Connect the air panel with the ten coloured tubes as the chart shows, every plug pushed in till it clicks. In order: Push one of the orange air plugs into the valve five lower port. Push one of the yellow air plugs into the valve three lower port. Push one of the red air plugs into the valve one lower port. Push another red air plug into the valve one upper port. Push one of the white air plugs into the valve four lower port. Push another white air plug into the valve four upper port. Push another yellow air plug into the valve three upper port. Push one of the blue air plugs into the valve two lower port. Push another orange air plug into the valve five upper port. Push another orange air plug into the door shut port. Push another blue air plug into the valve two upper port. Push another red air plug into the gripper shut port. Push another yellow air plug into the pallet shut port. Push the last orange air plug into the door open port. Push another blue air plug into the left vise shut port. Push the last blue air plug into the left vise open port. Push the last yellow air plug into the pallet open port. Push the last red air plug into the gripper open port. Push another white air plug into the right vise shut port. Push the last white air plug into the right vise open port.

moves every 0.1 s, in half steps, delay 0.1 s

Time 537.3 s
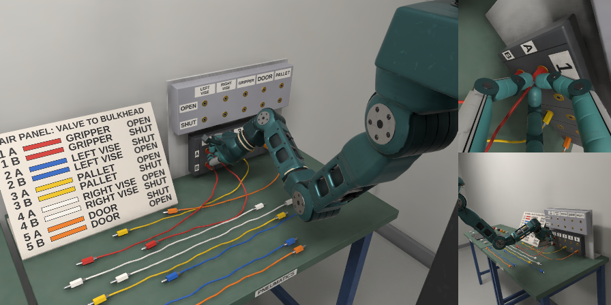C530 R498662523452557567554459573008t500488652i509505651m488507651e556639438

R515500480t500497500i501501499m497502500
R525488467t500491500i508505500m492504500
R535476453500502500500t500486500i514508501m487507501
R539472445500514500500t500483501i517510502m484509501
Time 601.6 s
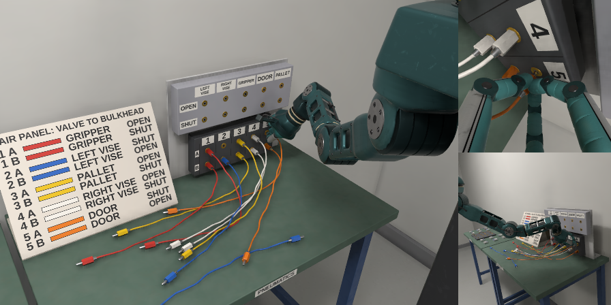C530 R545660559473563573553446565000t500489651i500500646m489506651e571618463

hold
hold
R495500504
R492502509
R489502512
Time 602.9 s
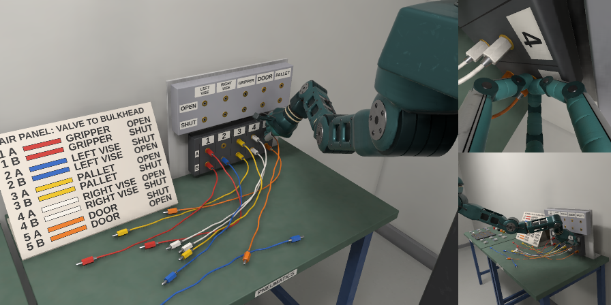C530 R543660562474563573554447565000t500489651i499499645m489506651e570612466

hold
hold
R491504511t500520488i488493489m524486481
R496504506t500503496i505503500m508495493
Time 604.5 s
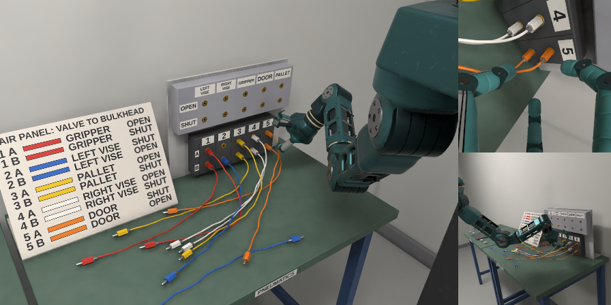C530 R553655542466562571547446570059t500465653i536521653m469518652e577631451

hold
R498500501
R499498498
R499492498e501490502
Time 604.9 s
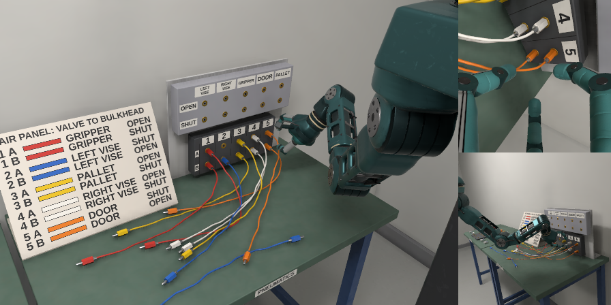C530 R554655540465562570545446571054t500465653i531518653m469518652e577631450

R500480500e501478502
R500464500e501464502
R500452500e501456502
R500442500e501450504
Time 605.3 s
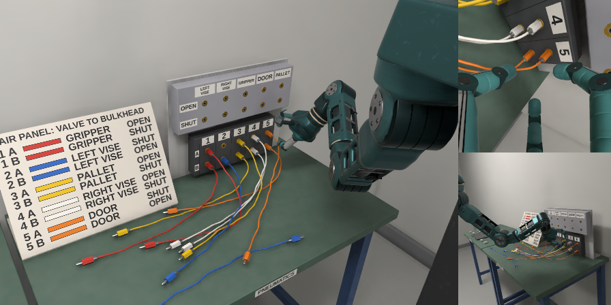C530 R554651540465563570545446571054t500465653i530518653m469518652e577627450

R500448500e501452504
R500452500500498500500e501454502
R500458500e501456502
R500460500e500458500
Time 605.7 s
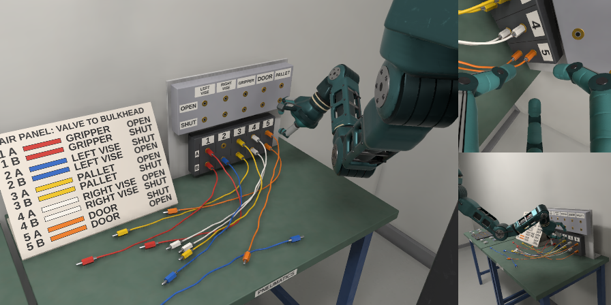C530 R554640540465562570545446571054t500465653i530518653m469518652e577617451

R499460498e499458498
R499456498e500456500
R500456500e500456500
R500462500e500458500
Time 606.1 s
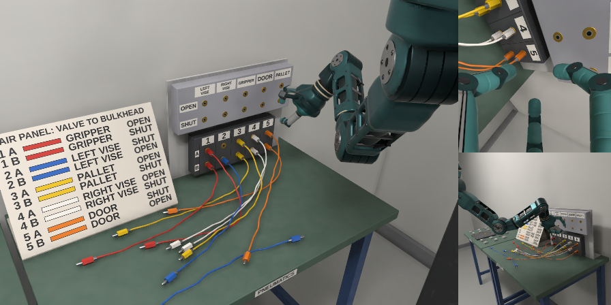C530 R554631540464563569545446571054t500465653i530518653m469518652e577608451

R500474500e499464496
R500488500
hold
hold
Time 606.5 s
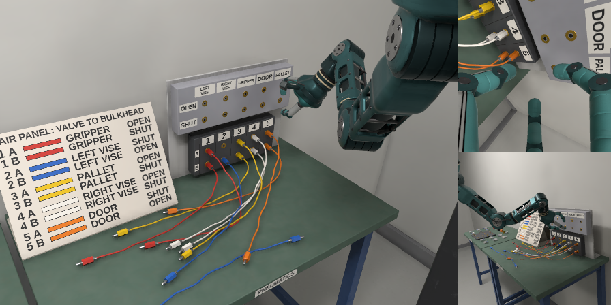C530 R554625540464562569545446571054t500465653i530518653m469518652e577601450

hold
hold
R493510473506488504500
R485522446511474509500
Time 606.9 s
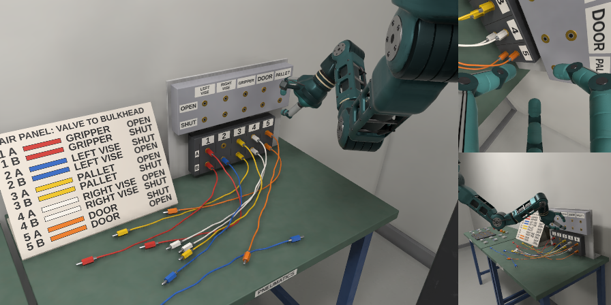C530 R553625540464562569544446571054t500465653i530518653m469518652e577601451

R477536423516460511500
R475540416521452512500
R470546413522450510500
R464546415523448507500
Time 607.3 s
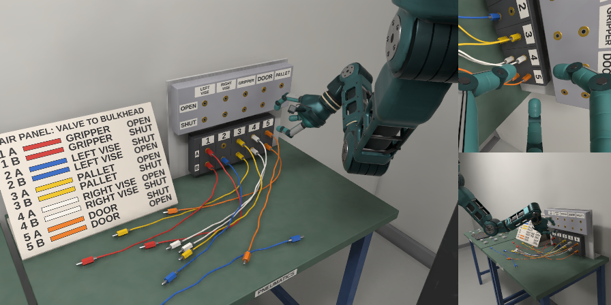C530 R548633524440550562527439575054t500465653i530518653m469518652e579610440

R456550422522446503500
R448554431519442500500
R440562438515440495500
R436570441510436491500
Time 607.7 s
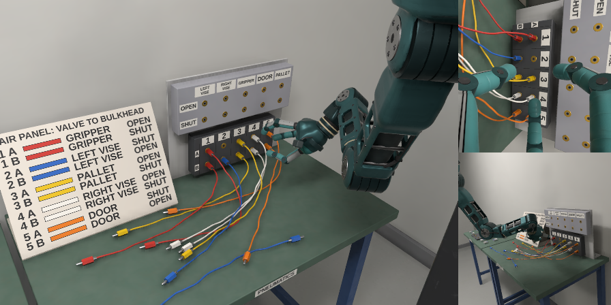C530 R537643507418541540499428570054t500465653i530518653m469518652e577615431

R433576438503434484500
R435576431500432481500
R442572418493430479500
R454566405489430480500
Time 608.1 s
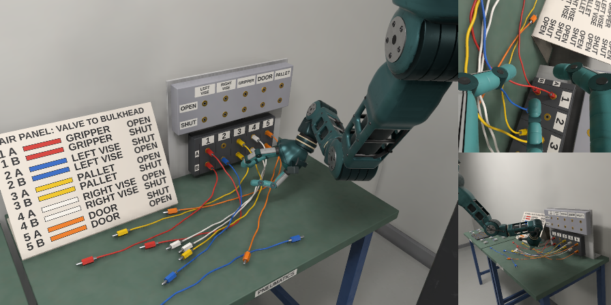C530 R523660492413549499459429558054t500465653i530518653m469518652e571612437

R472560394483430480500
R486552387479432482500
R501540382475434483500
R512530382474436485500
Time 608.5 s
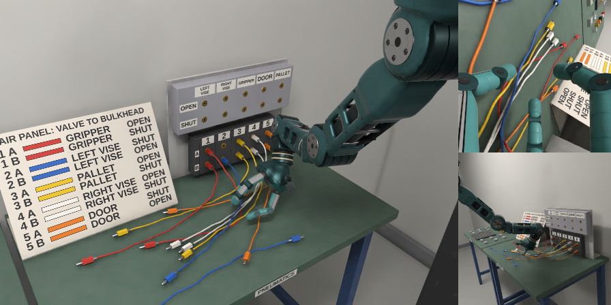C530 R518672468432556452427443537054t500465653i530518653m469518652e561607443

R520518399475446487500
R523508421480460490500
R515502457487478494500
R506500485
